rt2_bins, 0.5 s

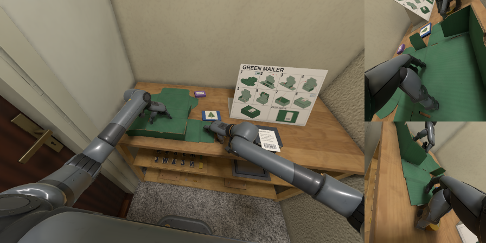R 556 -99 7, 22 3 -97, 61 77 16, 32, tips 22 11 109, 27 77 109, 6 44 75, -13 40 66. L 625 207 14, 1 1 -100, -56 83 0, 69, tips 17 12 121, 29 -105 124, 6 -44 75, -13 -41 67. Base. Head 8 50. Camera 120 9 616, 64 9 -76, 14 -99 0

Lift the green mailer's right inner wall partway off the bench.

0 128 128 128 128 128 128 180 125 131 128 128 128 128 128 128 128 128 128 128 128 128 128 128 128 128 112 127 128 128 128 128 128 128 128 128 128 128 128 128 128 128 128 128
